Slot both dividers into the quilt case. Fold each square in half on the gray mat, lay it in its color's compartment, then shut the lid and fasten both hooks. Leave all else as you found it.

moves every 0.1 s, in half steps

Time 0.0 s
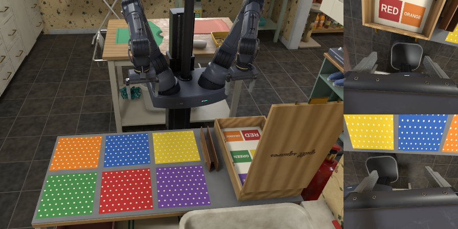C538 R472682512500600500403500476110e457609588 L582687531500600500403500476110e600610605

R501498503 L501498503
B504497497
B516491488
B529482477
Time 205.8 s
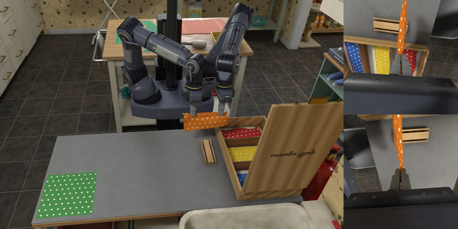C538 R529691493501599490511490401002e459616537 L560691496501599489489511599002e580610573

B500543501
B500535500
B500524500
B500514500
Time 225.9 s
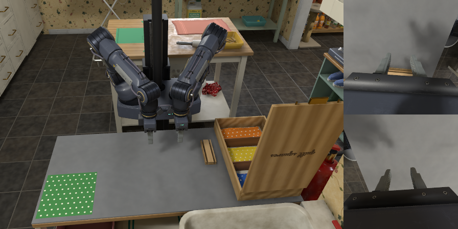C538 R478708472500600500511500401045e430623526 L509708475500600500489500599045e547621540

B500432499
B500430499
B500429500
B500428500
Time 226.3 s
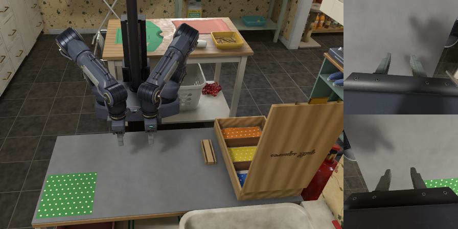C538 R448708468500600500511500401045e401623522 L479708472500600500489500599045e517621536

B500429500
B500430500
B500433500
B500436499
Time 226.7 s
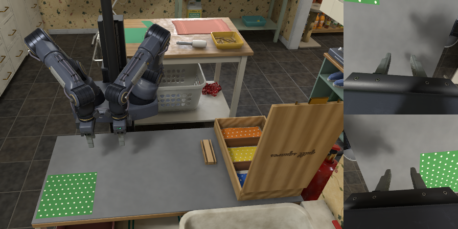C538 R418708465500600500511500401045e371623519 L449708468500600500489500599045e488621533

B500441499
B501446500
B501452500
B500460500
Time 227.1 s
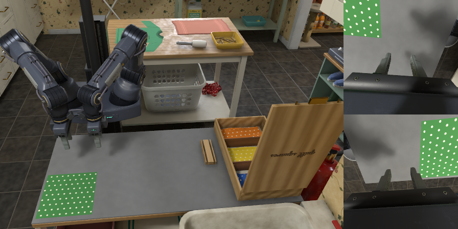C538 R396708462500600500511500401045e348623516 L427708466500600500489500599045e464621530

B500467500
B500475500
B500484500
B500492500
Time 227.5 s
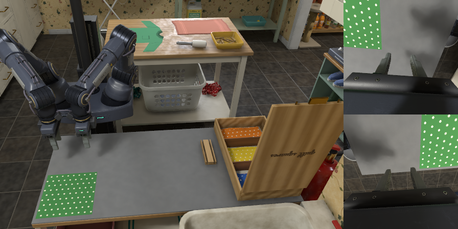C538 R387708461500600500511500401045e337623515 L418708465500600500489500599045e453621529

L503498503
hold
hold
hold
